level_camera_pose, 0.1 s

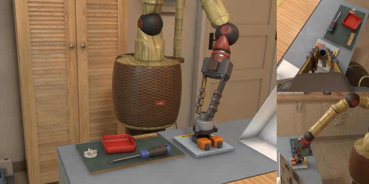R 231 313 971, -29 88 -38, -80 0 61, 29. Base. Camera 445, 0 26 97, 100 -2 0
R558578493471588462420500561029 B500500500

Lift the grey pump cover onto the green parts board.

R558576493471588462420500561025
